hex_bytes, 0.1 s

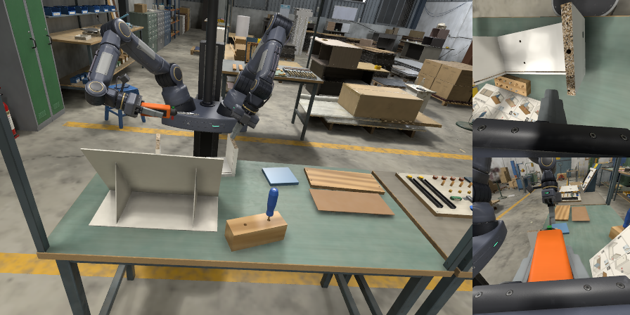R -251 392 985, 94 29 20, 21 0 -98, 42. L 40 486 1042, -41 91 -9, 91 41 0, 0. Base. Camera 682, 5 49 87, 99 -11 0

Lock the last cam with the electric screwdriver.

800800800800800800B5C800800800800800800FFF7C16A97FE
